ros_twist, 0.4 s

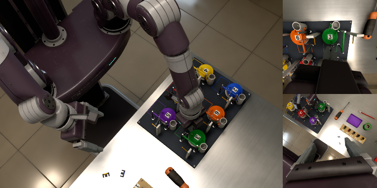R 325 -159 301, 33 28 -90, 69 -73 3, 94. L 494 91 83, 14 -3 -99, -20 -98 0, 3. Base. Camera 616 -226 1121, -30 27 -92, 76 65 -6

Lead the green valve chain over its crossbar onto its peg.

right_twist: {linear: {x: 0.000, y: 0.000, z: 0.000}, angular: {x: 0.00, y: 0.00, z: 0.00}}
right_gripper: {position: 0.094}
left_twist: {linear: {x: 0.023, y: -0.024, z: 0.065}, angular: {x: -0.08, y: -0.37, z: -0.08}}
left_gripper: {position: 0.000}
cmd_vel: {linear: {x: 0.000, y: 0.000}, angular: {z: 0.000}}
